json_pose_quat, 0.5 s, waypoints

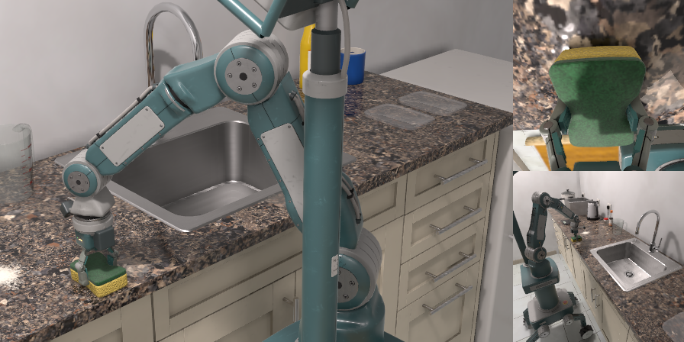R 404 229 927, -1 0 -100, -4 -100 0, 49. Base. Camera -736 966 1734, 64 -64 -41, -71 -71 0
{"arm": {"position": [0.404, 0.229, 0.927], "rotation": [0.001, 1.000, -0.019, -0.004], "gripper": 0.049}, "base": [0.000, 0.000, 0.000]}

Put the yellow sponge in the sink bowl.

{"arm": {"position": [0.404, 0.228, 0.927], "rotation": [-0.001, 1.000, -0.020, -0.004], "gripper": 0.047}, "base": [0.000, -0.001, 0.000]}
